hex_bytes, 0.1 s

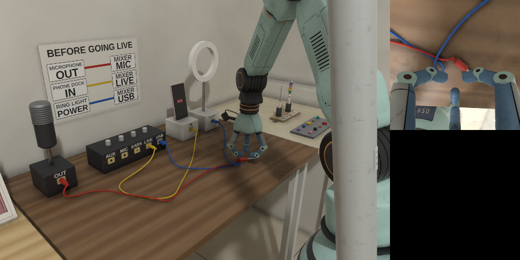R 168 459 911, 0 100 -1, 94 0 35, 28, tips 0 -22 133, 19 11 133, -19 11 133. Base. Camera 493, 0 38 93, 100 0 0

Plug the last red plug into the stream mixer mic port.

8487D183A8007FC898CD1800800800800800800800800800800800800
